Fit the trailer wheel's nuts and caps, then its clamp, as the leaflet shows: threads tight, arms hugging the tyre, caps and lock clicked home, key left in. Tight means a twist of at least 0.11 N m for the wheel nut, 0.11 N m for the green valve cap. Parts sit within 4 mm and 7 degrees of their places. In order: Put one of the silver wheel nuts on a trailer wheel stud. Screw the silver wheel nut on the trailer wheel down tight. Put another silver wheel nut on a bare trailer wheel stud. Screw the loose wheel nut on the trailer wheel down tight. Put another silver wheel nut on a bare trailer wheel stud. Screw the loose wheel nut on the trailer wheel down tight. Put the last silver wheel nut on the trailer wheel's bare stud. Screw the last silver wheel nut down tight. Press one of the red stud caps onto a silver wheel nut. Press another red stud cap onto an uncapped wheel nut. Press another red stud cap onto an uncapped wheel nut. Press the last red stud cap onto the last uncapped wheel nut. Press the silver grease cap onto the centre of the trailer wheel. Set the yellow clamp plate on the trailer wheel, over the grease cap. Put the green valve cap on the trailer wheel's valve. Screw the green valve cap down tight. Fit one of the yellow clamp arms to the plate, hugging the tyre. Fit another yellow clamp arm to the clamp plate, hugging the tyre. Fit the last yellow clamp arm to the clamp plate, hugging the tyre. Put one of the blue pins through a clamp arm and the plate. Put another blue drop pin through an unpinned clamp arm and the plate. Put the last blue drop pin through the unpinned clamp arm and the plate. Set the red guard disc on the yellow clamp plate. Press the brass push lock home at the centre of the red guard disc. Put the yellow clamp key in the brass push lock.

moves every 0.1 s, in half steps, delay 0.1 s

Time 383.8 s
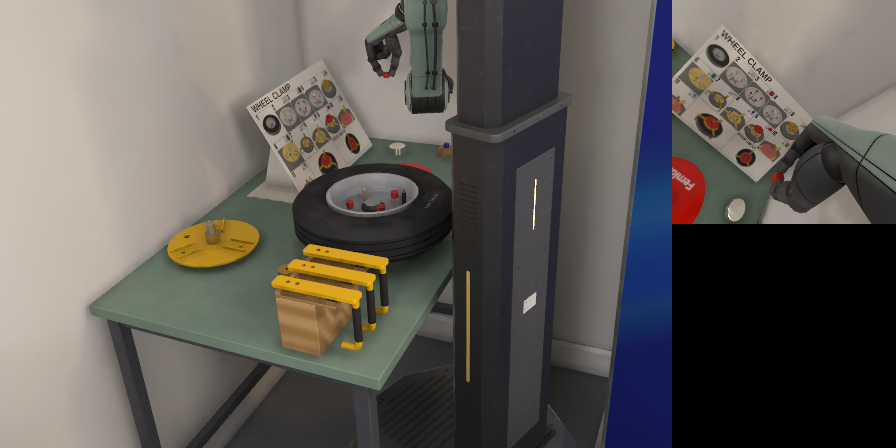C528 R521655767506599513410500544004t520539648i522571650m509553579r487550571e541642678

R500482500e499474494
hold
hold
hold
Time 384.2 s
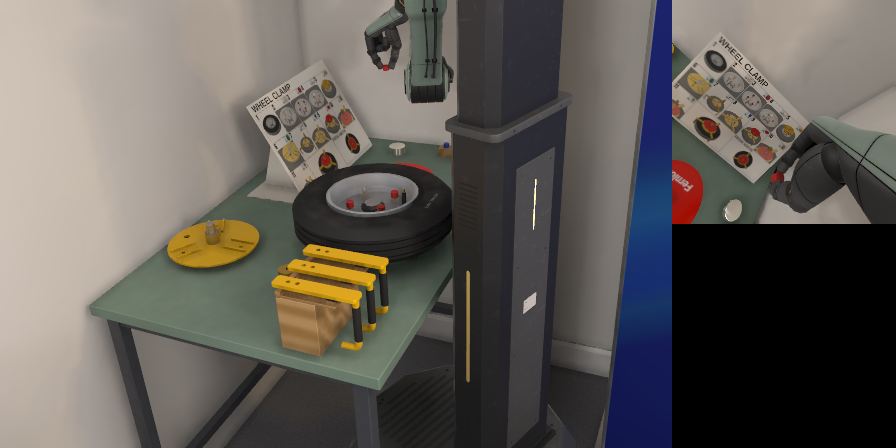C528 R521651767506599513410500544004t520539648i522571650m509553579r487550571e541637677

hold
hold
B500500502
B499500509
